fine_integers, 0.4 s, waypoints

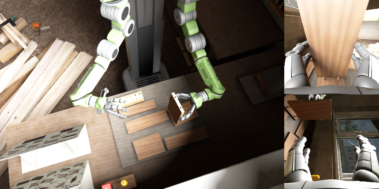R 517 -293 1121, 53 85 0, 0 0 100, 126, tips 18 -75 146, 18 74 147, -18 74 147, -18 -74 147. L 561 -5 1018, 12 -99 -6, -99 -12 -1, 113, tips 19 65 148, 18 -64 147, -18 -64 147, -18 65 147. Base. Camera 901 -286 2208, -37 9 -92, 29 96 -2
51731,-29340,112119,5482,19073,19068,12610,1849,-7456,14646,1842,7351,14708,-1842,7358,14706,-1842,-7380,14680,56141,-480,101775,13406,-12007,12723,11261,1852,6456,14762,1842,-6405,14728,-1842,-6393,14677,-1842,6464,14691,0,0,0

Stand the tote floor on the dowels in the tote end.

51708,-29386,112122,5365,19155,19168,12610,1849,-7536,14615,1842,7343,14714,-1842,7351,14712,-1842,-7297,14674,56034,-407,100775,13479,-11889,12900,9776,1890,1855,14564,1842,527,13612,-1842,631,13460,-1842,-739,13392,19,-30,8
